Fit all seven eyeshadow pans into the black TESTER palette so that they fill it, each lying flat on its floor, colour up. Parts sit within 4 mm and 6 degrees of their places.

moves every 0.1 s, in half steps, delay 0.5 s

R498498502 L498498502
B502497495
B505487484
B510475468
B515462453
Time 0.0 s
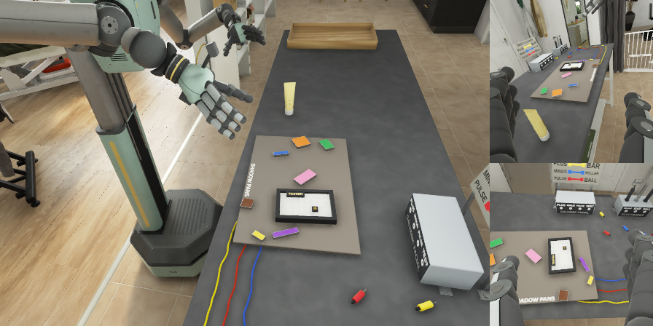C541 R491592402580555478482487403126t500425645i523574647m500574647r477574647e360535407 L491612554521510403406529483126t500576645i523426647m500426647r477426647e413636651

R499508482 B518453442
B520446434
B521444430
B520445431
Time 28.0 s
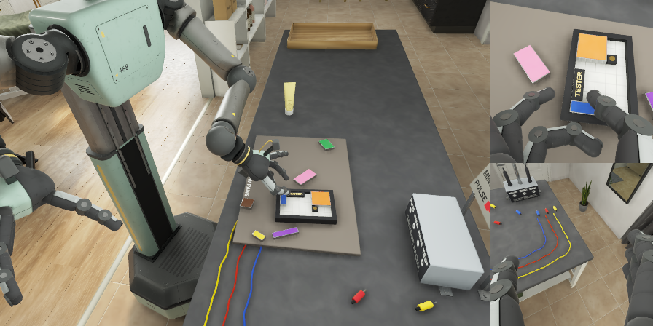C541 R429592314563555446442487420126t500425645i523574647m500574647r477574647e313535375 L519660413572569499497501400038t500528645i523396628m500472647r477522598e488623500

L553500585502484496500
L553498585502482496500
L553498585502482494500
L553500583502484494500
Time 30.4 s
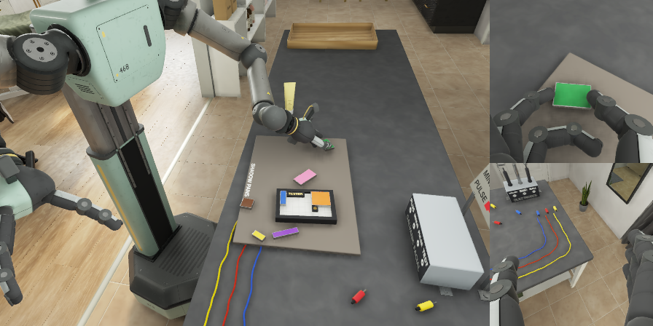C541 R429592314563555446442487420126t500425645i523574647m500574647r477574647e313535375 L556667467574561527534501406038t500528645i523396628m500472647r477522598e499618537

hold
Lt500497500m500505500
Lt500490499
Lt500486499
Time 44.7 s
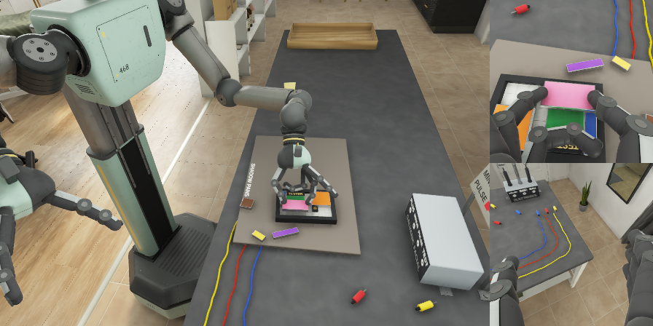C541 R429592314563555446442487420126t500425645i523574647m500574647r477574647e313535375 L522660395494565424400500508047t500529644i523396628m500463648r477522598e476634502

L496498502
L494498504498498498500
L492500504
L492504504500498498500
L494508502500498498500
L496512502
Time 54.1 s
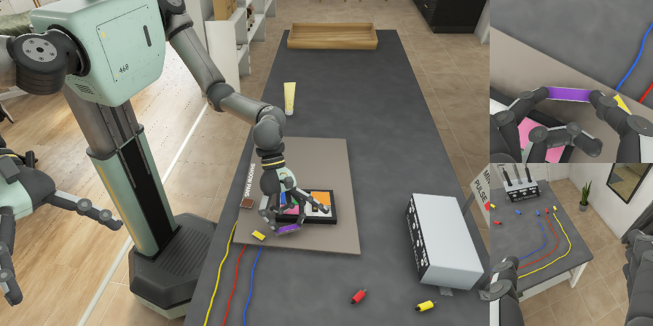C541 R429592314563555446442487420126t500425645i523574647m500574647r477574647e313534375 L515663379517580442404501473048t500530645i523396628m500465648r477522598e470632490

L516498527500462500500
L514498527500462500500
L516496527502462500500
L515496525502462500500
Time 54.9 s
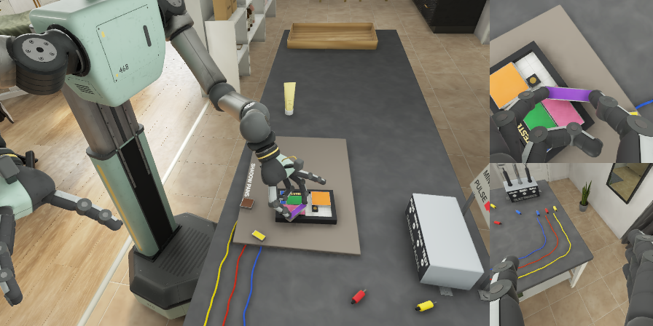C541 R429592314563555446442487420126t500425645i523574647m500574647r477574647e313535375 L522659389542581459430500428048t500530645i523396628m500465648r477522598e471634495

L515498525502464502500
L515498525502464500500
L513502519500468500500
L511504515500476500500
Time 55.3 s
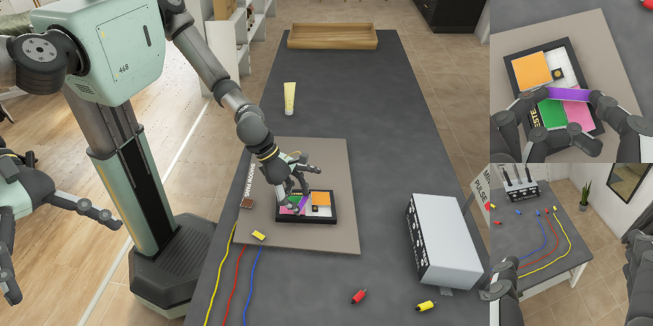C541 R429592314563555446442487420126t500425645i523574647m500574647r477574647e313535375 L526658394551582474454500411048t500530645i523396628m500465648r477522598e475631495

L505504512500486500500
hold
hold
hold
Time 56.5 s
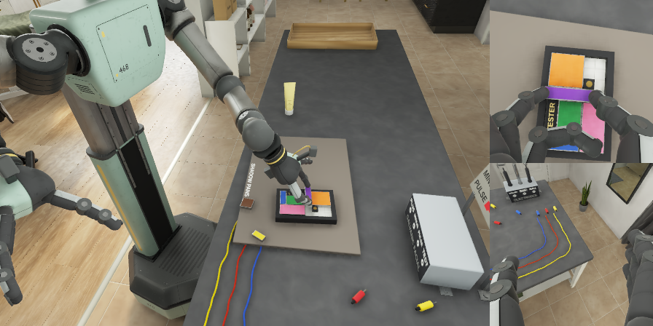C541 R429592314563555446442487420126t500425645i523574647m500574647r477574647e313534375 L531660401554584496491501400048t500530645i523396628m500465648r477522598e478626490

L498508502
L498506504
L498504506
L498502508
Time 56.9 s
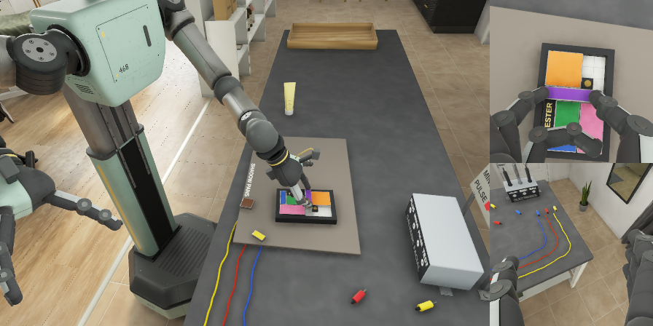C541 R429592314563555446442487420126t500425645i523574647m500574647r477574647e313535375 L532661400551586496491501400048t500530645i523396628m500465648r477522598e477625489

L498500508
L498498508
hold
hold
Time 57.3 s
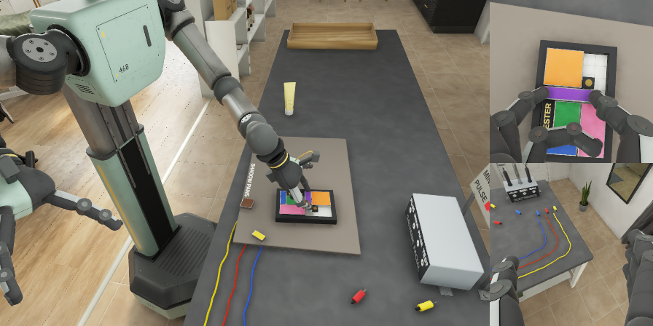C541 R429592314563555446442487420126t500425645i523574647m500574647r477574647e313534375 L531663400551586496491501400048t500530645i523396628m500465648r477522598e477626489

hold
Lt500506500m500497500
Lt500509500m500495500
Lt500511500m500494500
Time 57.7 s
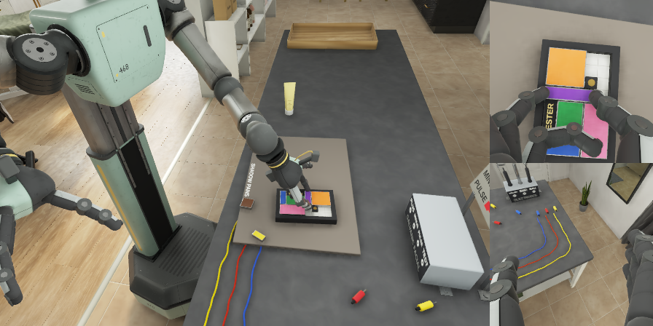C541 R429592314563555446442487420126t500425645i523574647m500574647r477574647e313534375 L531663401551586496491501400048t500531645i523396628m500465648r477522598e477627490

Lt500505500m500496500
Lt500499500m500500499
hold
hold
hold
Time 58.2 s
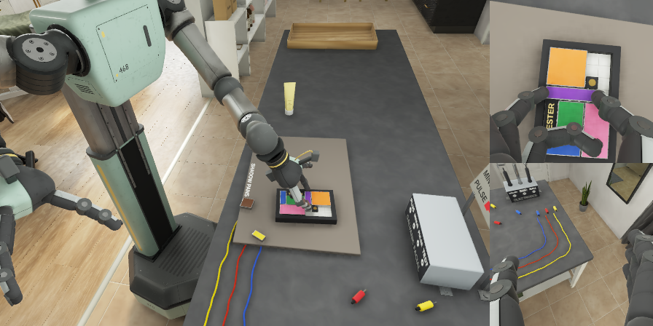C541 R429592314563555446442487420126t500425645i523574647m500574647r477574647e313534375 L531663401551586496491501400054t500535645i523396628m500463648r477522598e477627490

hold
L498492504
L498486502500502500500
L496482500500508500500
L492482498500514498500
L488490497498522496500
L484496495498530494500
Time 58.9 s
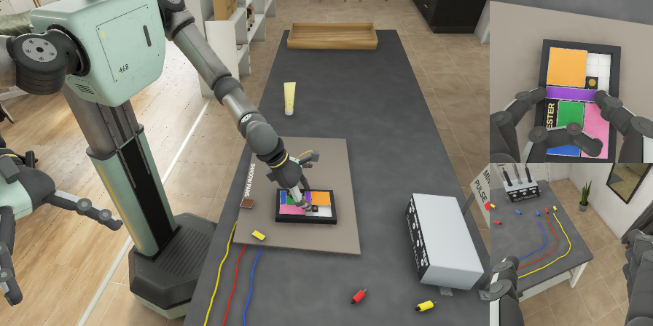C541 R429592314563555446442487420126t500425645i523574647m500574647r477574647e313535375 L531663401551586496491501400056t500537645i523396628m500462647r477522598e477627490

L482498493498534494500
L482500493498536494500
L481498491496538494500
L479498491496538494500
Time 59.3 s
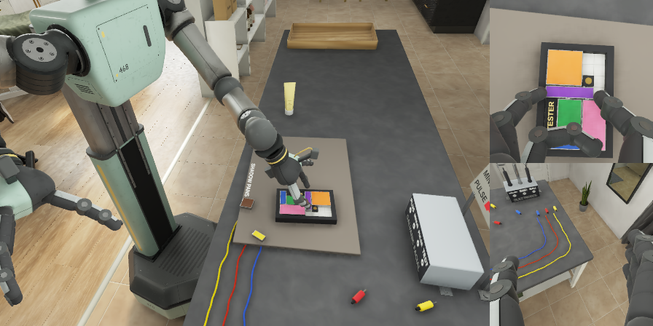C541 R429592314563555446442487420126t500425645i523574647m500574647r477574647e313534375 L530660400551586492484501401056t500537645i523396628m500462647r477522598e476628492

L479498491496538494500
L481500491496538494500
L481498491496536494500
L481498491494536494500
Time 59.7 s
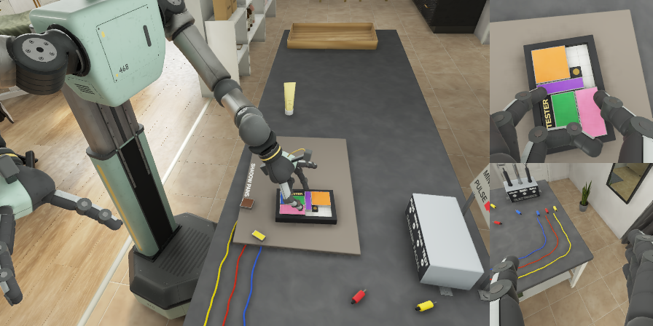C541 R429592314563555446442487420126t500425645i523574647m500574647r477574647e313535375 L527660398551583477459501409056t500537645i523396628m500462647r477522598e474633497

L481498491494538494500
L481500491494538496500
L481498491494538496500
L481500491494536496500
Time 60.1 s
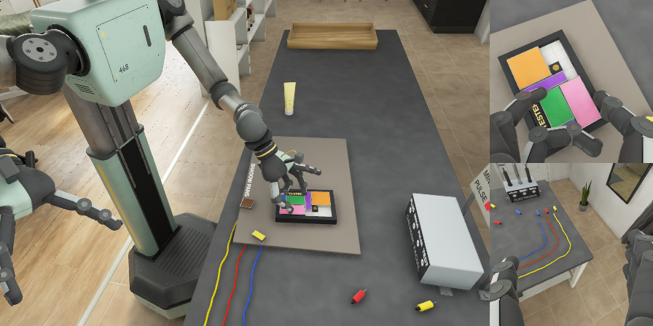C541 R429592314563555446442487420126t500425645i523574647m500574647r477574647e313535375 L523660395547580463437501422056t500537645i523396628m500462647r477522598e471637501

L483498491494536496500
L483500491494538498500e491496482
L483498491492538498500e501490480
L483498491492538498500
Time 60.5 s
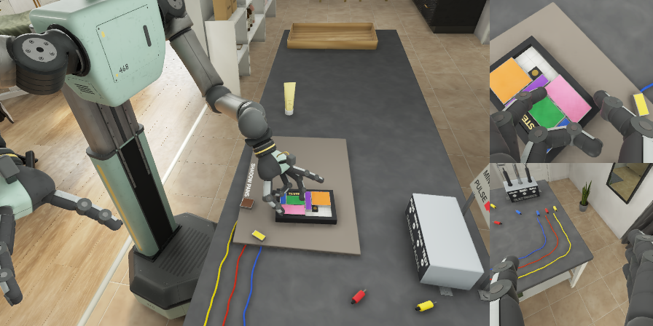C541 R429592314563555446442487420126t500425645i523574647m500574647r477574647e313535375 L518660392536577446416501445056t500537645i523396628m500462647r477522598e464642502

L483498491492536500500
L483498491492538500500
L483498489494538500500
L483498489494538500500
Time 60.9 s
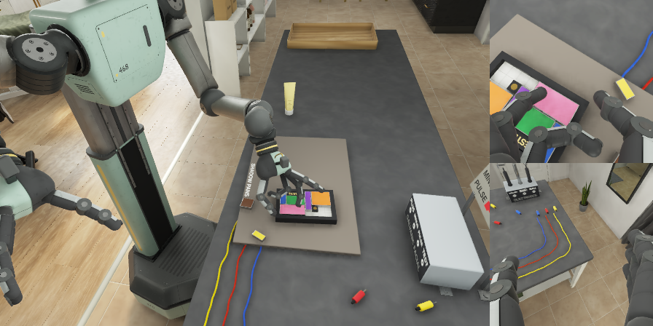C541 R429592314563555446442487420126t500425645i523574647m500574647r477574647e313534375 L514660389521573435404501471056t500537645i523396628m500462647r477522598e461642499

L483498491492538500500
L485498491492536502500
L485498491492536502500
L483498489494538502500
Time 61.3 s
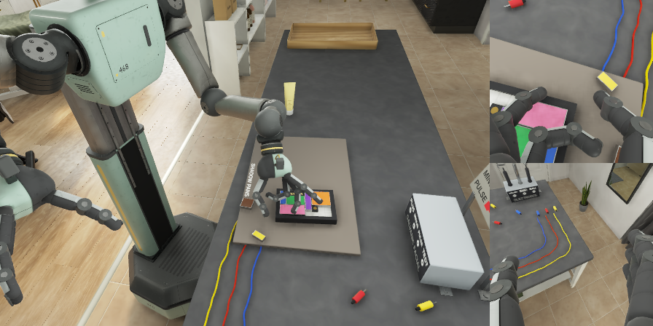C541 R429592314563555446442487420126t500425645i523574647m500574647r477574647e313534375 L511660387504570428400501494056t500537645i523396628m500462647r477522598e463639496

L483500489494538502500
L483502489494536502500
L488510493494530502500
L490514495496522502500
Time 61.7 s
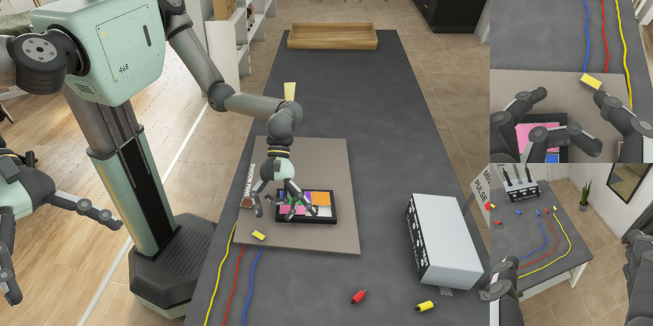C541 R429592314563555446442487420126t500425645i523574647m500574647r477574647e313534375 L507660384483566427403501523056t500537645i523396628m500462647r477522598e471632491

L492514500498512502500
L494510504500506500500
L496506506
hold
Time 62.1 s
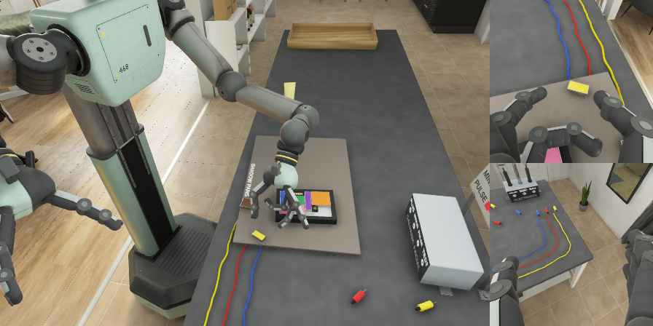C541 R429592314563555446442487420126t500425645i523574647m500574647r477574647e313534375 L503661381460562432414501551056t500537645i523396628m500462647r477522598e484614484

hold
hold
Lt500483500m500512500
hold
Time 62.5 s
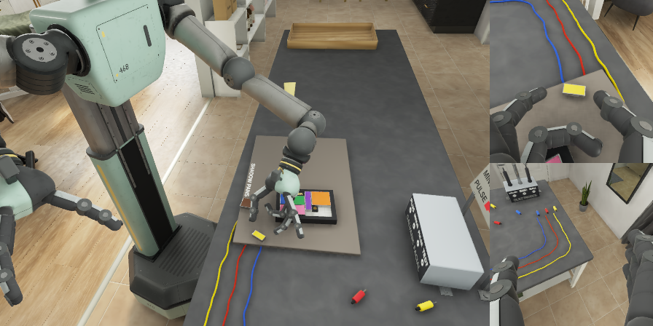C541 R429592314563555446442487420126t500425645i523574647m500574647r477574647e313534375 L502664380454560435419501558056t500537645i523396628m500462647r477522598e487606481

Lm500512500
Lm500511500
hold
hold
hold
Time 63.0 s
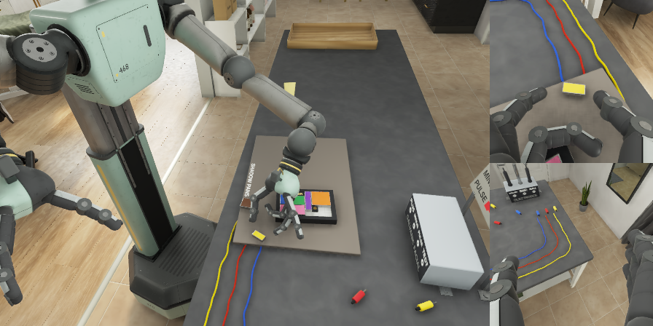C541 R429592314563555446442487420126t500425645i523574647m500574647r477574647e313534375 L502664380454560435419501558052t500534645i523396628m500464647r477522598e487606480

hold
hold
hold
hold
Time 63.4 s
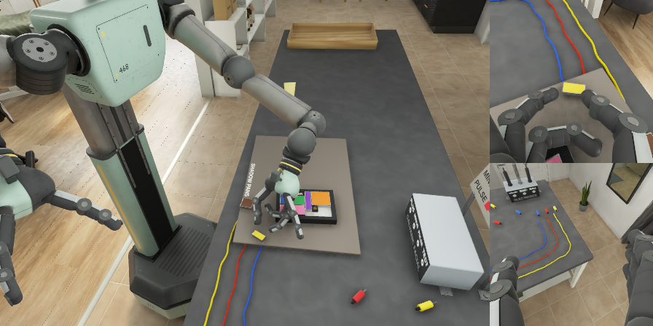C541 R429592314563555446442487420126t500425645i523574647m500574647r477574647e313534375 L502664380454561435419501558023t500520645i523396628m500479647r477522598e487606480

L496496504
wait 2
L494500502
L490502499
L486506493
L483508489
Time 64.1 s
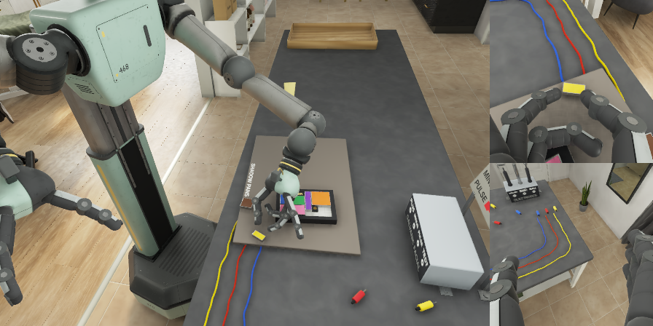C541 R429592314563555446442487420126t500425645i523574647m500574647r477574647e313534375 L502664380454561435419501558021t500520645i523396628m500481647r477522598e487606480

L485510491
L488510495
L494506498e498494494
L496502502
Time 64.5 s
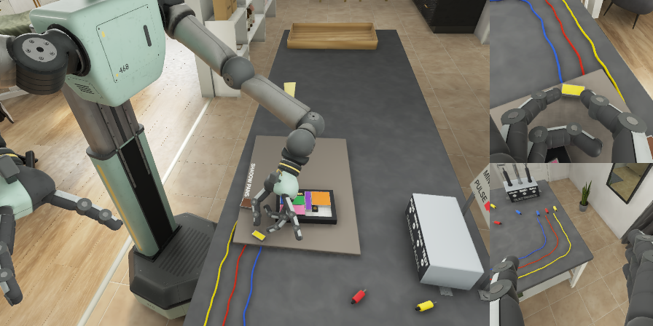C541 R429592314563555446442487420126t500425645i523574647m500574647r477574647e313534375 L501665379454561435419501558021t500520645i523396628m500481647r477522598e487606480

hold
hold
hold
hold
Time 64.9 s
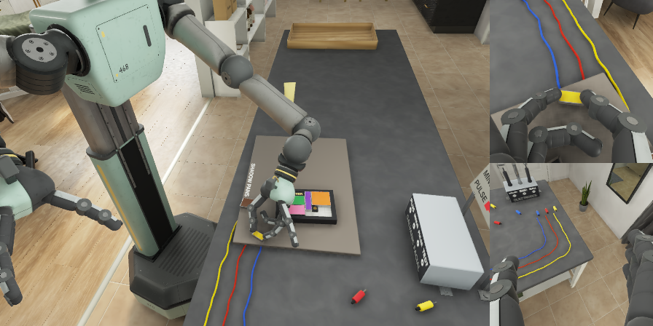C541 R429592314563555446442487420126t500425645i523574647m500574647r477574647e313534375 L498668376454561435419501558021t500520645i523396628m500481647r477522598e486604478

Lt500497500m500505500
Lt500491500
Lt500487500
Lt500485499m500503499
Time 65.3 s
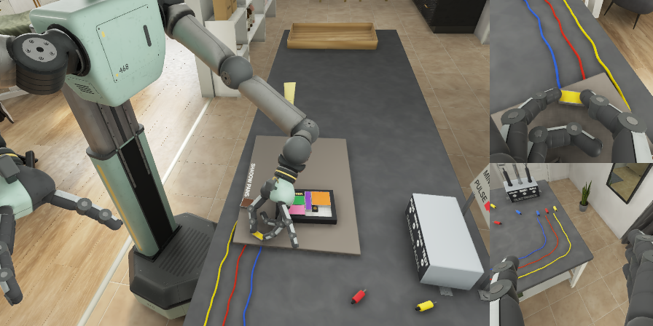C541 R429592315563555446442487420126t500425645i523574647m500574647r477574647e313534375 L498668376454561435419501558021t500520645i523396628m500481647r477522598e485604478

Lt500486498m500506498
Lt500489496m500512496
Lt500493495m500517494
Lt500499494
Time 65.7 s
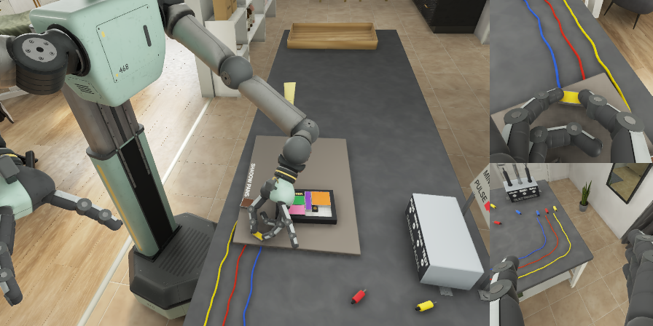C541 R429592314563555446442487420126t500425645i523574647m500574647r477574647e313534375 L498668376454561435419501558016t500516645i523396628m500483647r477522598e485604478

Lt500505495
hold
L496498506
hold
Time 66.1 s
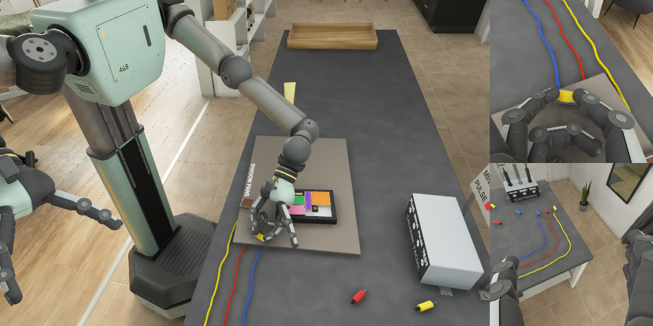C541 R429592315563555446442487420126t500425645i523574647m500574647r477574647e313534375 L498668376454560435419501558015t500511647i523396628m500478649r477522598e485604478

hold
L498490504
L498482504e504494500
L504470508500496500500e503512510
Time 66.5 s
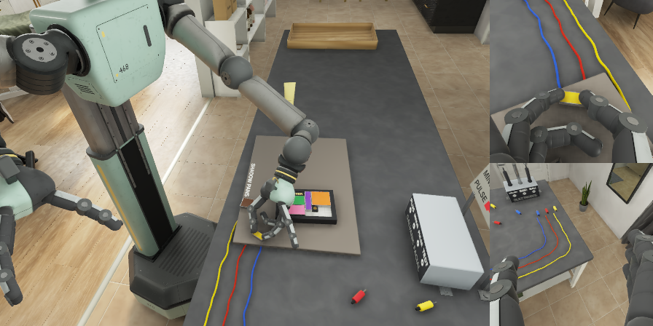C541 R429592314563555446442487420126t500425645i523574647m500574647r477574647e313534375 L498668376454561435419501558016t500520643i523396628m500486646r477522598e485605478

L513462511500492500500t500495500e497532522
L527464521500486500500
L542470528500478500500
L558478533502472500500t500494500m500507497
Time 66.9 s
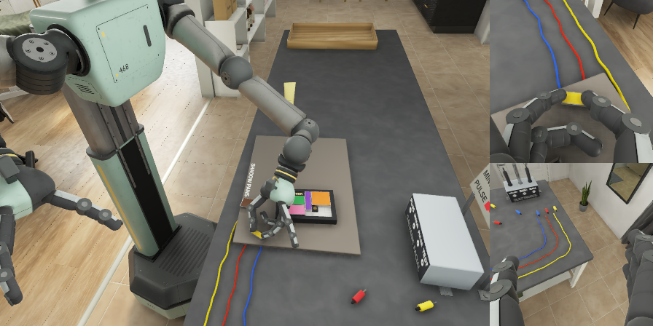C541 R429592314563555446442487420126t500425645i523574647m500574647r477574647e313535375 L498667376454561435419501558016t500521643i523396628m500487646r477522598e485605478

L568490534502468500500
L570496534502466498500
L572498536504464498500
L568498532502466500500
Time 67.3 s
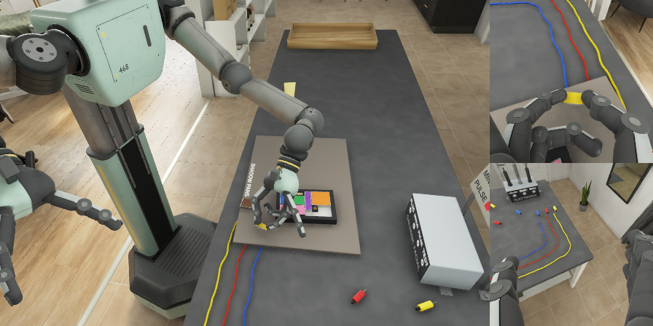C541 R429592314563555446442487420126t500425645i523574647m500574647r477574647e313534375 L503661379460561432414501551016t500521644i523396628m500487646r477522598e485611482

L568500532502466500500
L556502527502472498500
L539502520502482498500
L521504513502490500500
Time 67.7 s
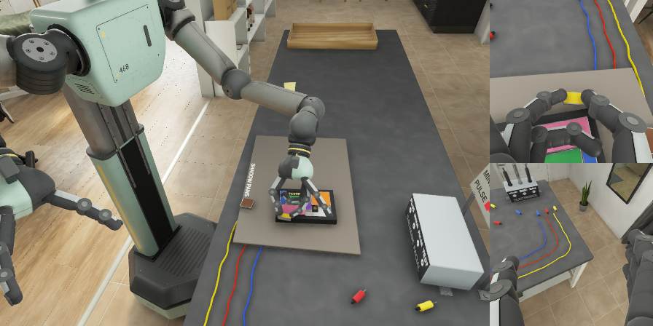C541 R429592314563555446442487420126t500425645i523574647m500574647r477574647e313534375 L519659385478563425404501529016t500521645i523396628m500487646r477522598e484621491

L508502506500494500500
hold
hold
hold
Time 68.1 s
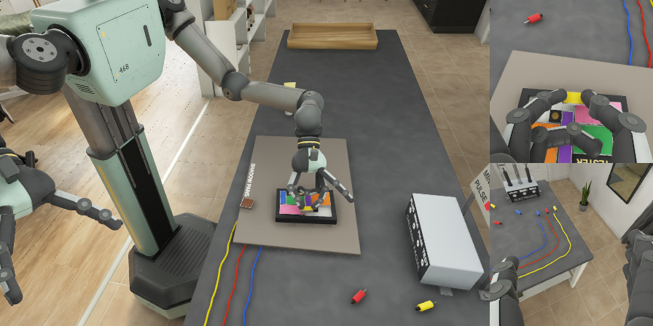C541 R429592315563555446442487420126t500425645i523574647m500574647r477574647e313534375 L532659391495564423400501508016t500521646i523396628m500487646r477522598e483626497

hold
hold
hold
L500498502
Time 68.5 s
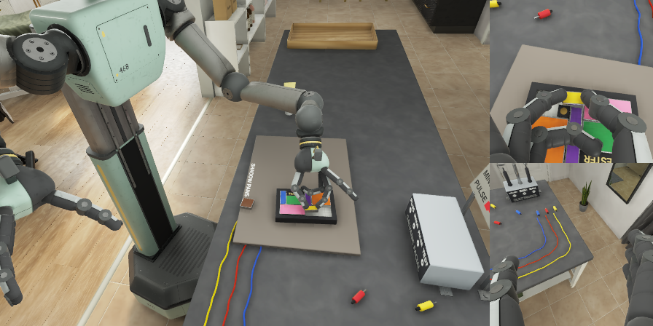C541 R429592314563555446442487420126t500425645i523574647m500574647r477574647e313534375 L534660391497564423400501504016t500521646i523396628m500487646r477522598e482627498

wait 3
L500498502500502500500
L502498502500504500500
L504498500502508498500
L506500500502510498500
L504502500
L500506504500502500500
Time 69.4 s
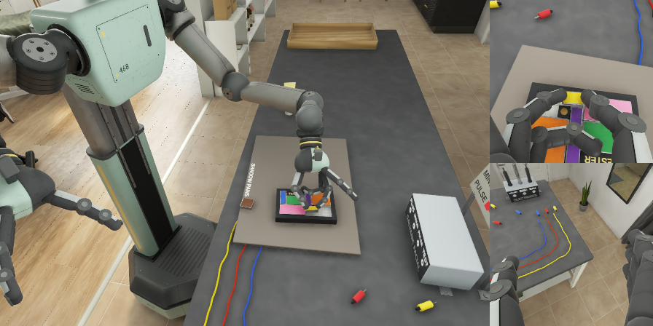C541 R429592314563555446442487420126t500425645i523574647m500574647r477574647e313534375 L535660391497564423400501504016t500521646i523396628m500487646r477522598e482627498

L498508504
L498508504
L498508502
L498504502
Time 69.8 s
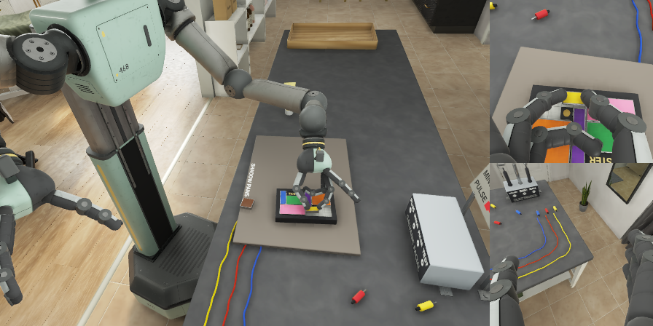C541 R429592314563555446442487420126t500425645i523574647m500574647r477574647e313534375 L536660391494565424400502509016t500521646i523396628m500487646r477522598e485623496

L498502502
L496500502
L494498504
L494498504
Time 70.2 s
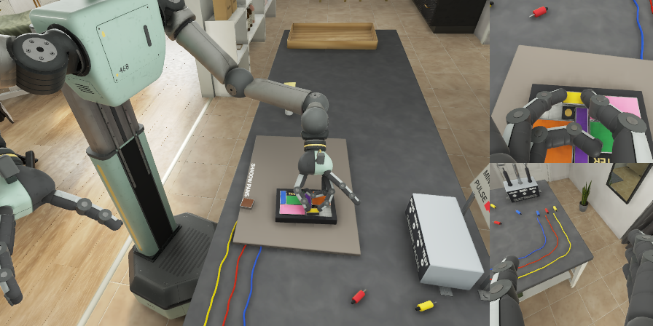C541 R429592315563555446442487420126t500425645i523574647m500574647r477574647e313534375 L536662391493565424401502510016t500521646i523396628m500487646r477522598e486622496

hold
hold
Lt500503500m500491500
Lt500505500m500492499
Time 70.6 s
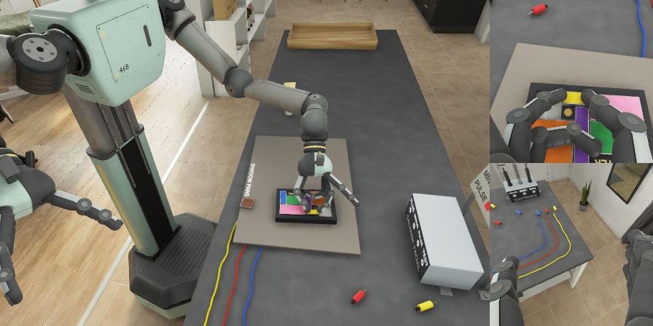C541 R429592314563555446442487420126t500425645i523574647m500574647r477574647e313534375 L535664391493565425401502510016t500521646i523396628m500487646r477522598e485623496

Lt500507500m500493498
Lt500502500m500495500
L498498502t500498500m500499502
Lm500500502
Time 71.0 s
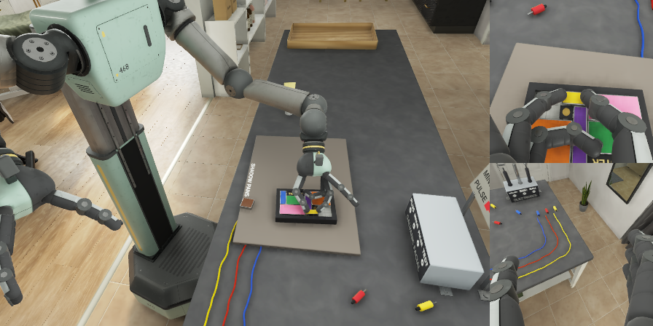C541 R429592314563555446442487420126t500425645i523574647m500574647r477574647e313534375 L535664391493565424401502510016t500520646i523396628m500487646r477522598e485623496

Lm500502501
Lt500498499
Lt500497499
Lt500498499
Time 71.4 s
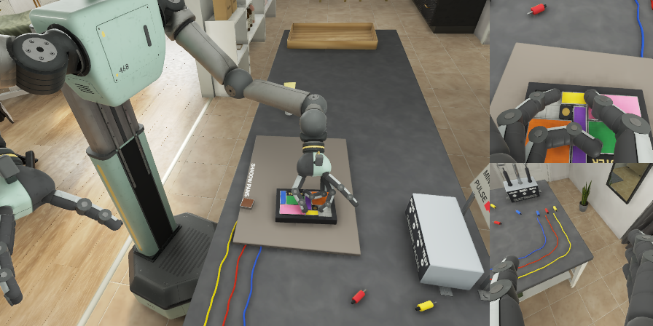C541 R429592314563555446442487420126t500425645i523574647m500574647r477574647e313534375 L535664391493565424401502510028t500525646i523396628m500479645r477522598e485623496

Lt500499500
Lt500501500
L498496504
L498492504
L496488504
L486486507500502500500
L473484514
L453488521498504500500
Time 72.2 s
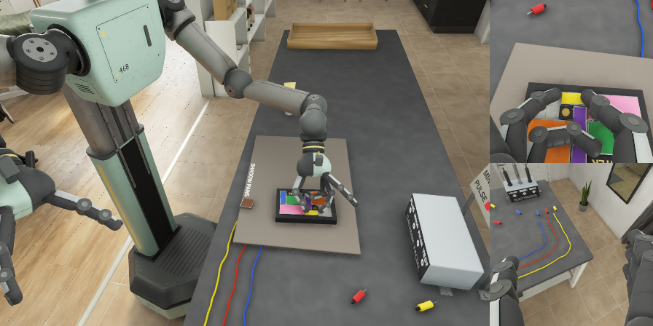C541 R429592314563555446442487420126t500425645i523574647m500574647r477574647e313534375 L535664391493565424401502510022t500521645i523396628m500480646r477522598e485623496

L433492528496508500500
L420498534496508500500
L416498537496508502500e466544538
L414498537498510502500e483534557
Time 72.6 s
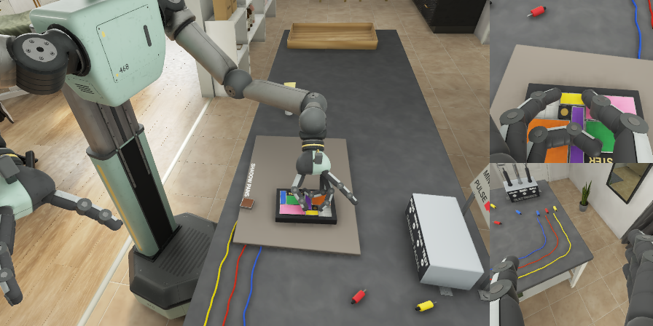C541 R429592314563555446442487420126t500425645i523574647m500574647r477574647e313534375 L534662391493565425401502510023t500522645i523396628m500480646r477522598e484624497

L412498537498510502500e494528570
L414502537496510502500e498522574
L418506535496510502500e502514574
L435510528498508502500e503508560
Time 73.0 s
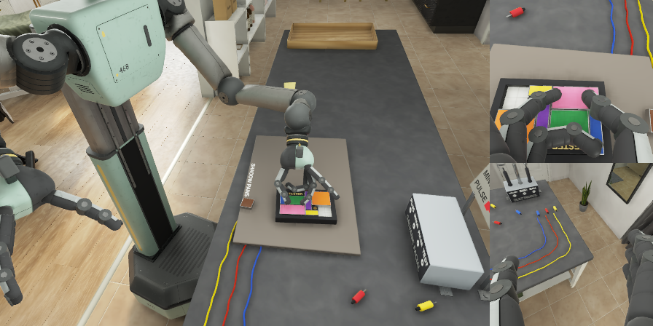C541 R429592314563555446442487420126t500425645i523574647m500574647r477574647e313534375 L519660397490564424401502515023t500522645i523396628m500480646r477522598e475636504

L451516521498506502500e501504546
L473516512e499504526
L488510507
hold
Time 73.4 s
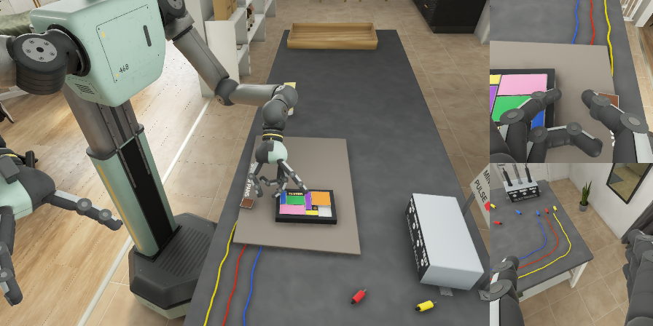C541 R429592314563555446442487420126t500425645i523574647m500574647r477574647e313535375 L502661404485563423402502521023t500522645i523396628m500480646r477522598e474641516

hold
hold
L500500500
L498502498
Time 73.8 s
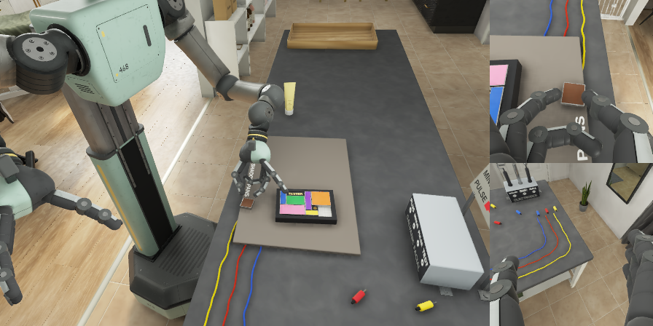C541 R429592314563555446442487420126t500425645i523574647m500574647r477574647e313535375 L492664408481561423403501524023t500522645i523396628m500480646r477522598e474642526

L496506494
L496510492
L498512494
L498512496
L498508500
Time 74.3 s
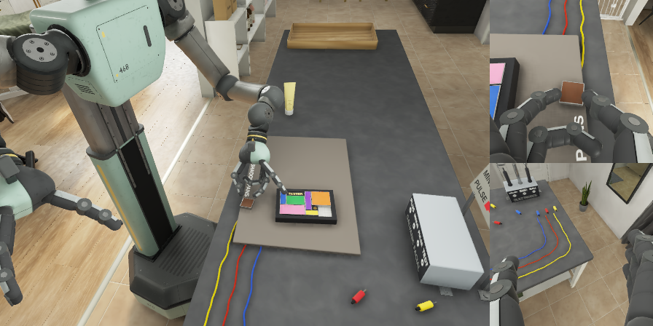C541 R429592314563555446442487420126t500425645i523574647m500574647r477574647e313535375 L491664409481561423403501525023t500522645i523396628m500480646r477522598e473643527

hold
L500500504
hold
hold
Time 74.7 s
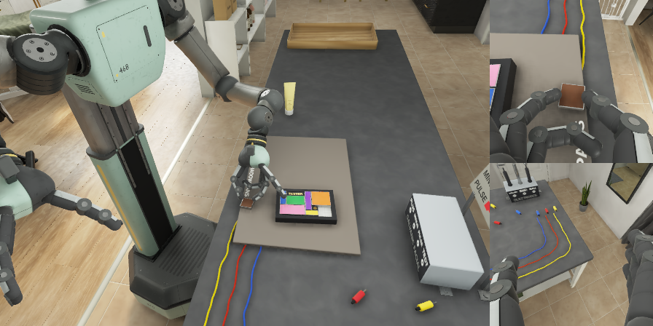C541 R429592314563555446442487420126t500425645i523574647m500574647r477574647e313535375 L491667407481561423403501525023t500522645i523396628m500480646r477522598e473643526

Lt500499500
Lt500498500m500505501
Lt500488500
Lt500487500
